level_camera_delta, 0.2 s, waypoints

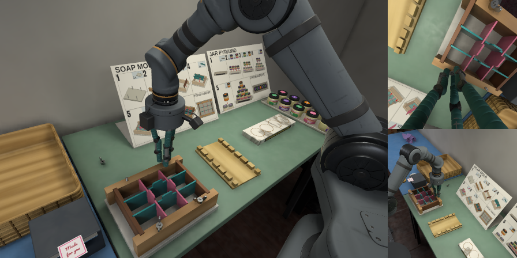R -51 452 486, 0 100 0, 34 0 -94, 16. Base. Camera 539, 5 57 82, 100 -8 0

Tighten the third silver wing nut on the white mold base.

R500500500500609500484 B500500500
